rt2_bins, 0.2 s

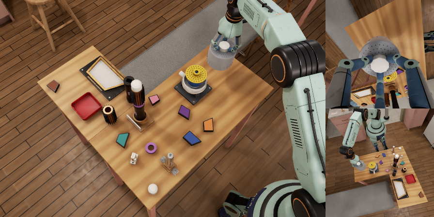R 437 -473 206, 0 1 -100, -34 94 1, 36, tips 0 -26 146, 23 13 146, -22 14 145. Base. Camera 299 296 1084, 21 -40 -89, -87 -50 2

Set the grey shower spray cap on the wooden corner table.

0 119 109 92 127 129 107 218 128 128 128 128 128 128 128 128 128 128 128 128
